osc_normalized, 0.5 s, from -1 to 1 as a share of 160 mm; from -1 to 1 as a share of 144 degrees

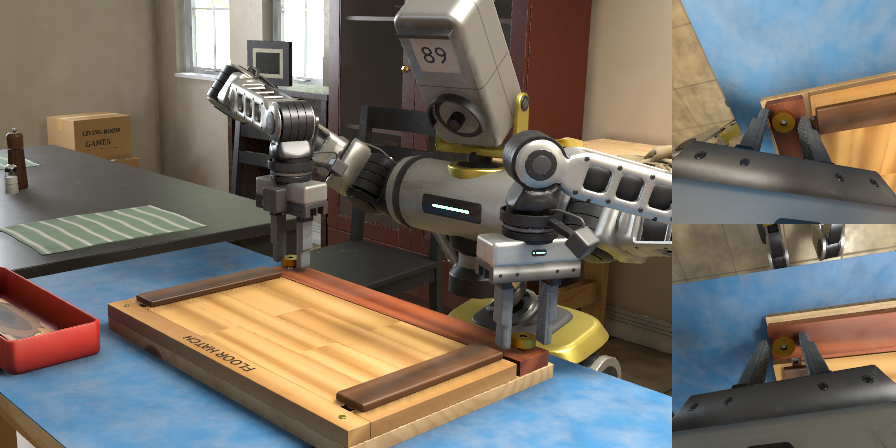R 341 -129 915, 0 0 -100, -3 100 0, 42. L 373 315 916, 0 0 -100, 88 -48 0, 42. Base. Camera 1230 859 1287, -69 -69 -23, -71 71 1

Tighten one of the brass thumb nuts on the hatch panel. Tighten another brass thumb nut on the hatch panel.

[-0.001, 0.001, -0.002, 0.000, 0.001, 0.416, 0.24, 0.000, 0.000, 0.000, 0.000, 0.000, 0.417, 0.24, 0.000, 0.000, 0.000]
